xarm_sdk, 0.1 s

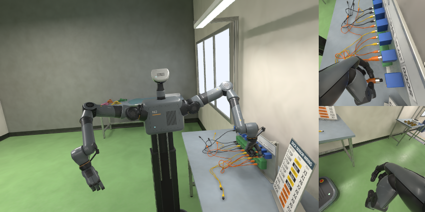R 424 -449 194, -38 17 -91, 89 34 -31, 12, tips 18 26 107, 26 66 109, 6 44 75, -13 40 67. L 367 574 167, 49 30 -82, 81 19 56, 0, tips 15 -34 107, 25 -56 109, 6 -45 64, -14 -43 57. Base. Camera 1475 -227 849, -97 14 -22, 16 98 -9
right.set_servo_cartesian([424.4, -449.2, 193.8, -161.4, -16.2, 105.3])
right.set_gripper_position(108)
right.move_thumb(17.6, 26.3, 107.5)
right.move_index(25.7, 66.3, 108.6)
right.move_middle(5.6, 43.6, 75.1)
right.move_ring(-13.1, 40.4, 66.9)
left.set_servo_cartesian([366.6, 574.4, 166.9, 145.9, -8.2, 109.0])
left.set_gripper_position(0)
left.move_thumb(14.8, -33.7, 107.2)
left.move_index(24.7, -55.6, 109.4)
left.move_middle(5.6, -44.8, 63.5)
left.move_ring(-13.6, -43.3, 56.7)
base.move(0.0, 0.0, 0.0)

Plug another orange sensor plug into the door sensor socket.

right.set_servo_cartesian([424.3, -449.7, 193.6, -161.4, -16.3, 105.3])
right.set_gripper_position(111)
right.move_thumb(17.5, 26.3, 107.4)
right.move_index(25.7, 66.7, 108.5)
right.move_middle(5.6, 43.7, 74.3)
right.move_ring(-13.1, 40.4, 67.6)
left.set_servo_cartesian([364.2, 566.2, 167.3, 145.9, -8.2, 109.0])
left.move_thumb(18.3, -39.7, 104.7)
left.move_index(24.2, -49.6, 105.9)
left.move_middle(5.6, -44.5, 63.6)
left.move_ring(-13.6, -43.3, 55.7)
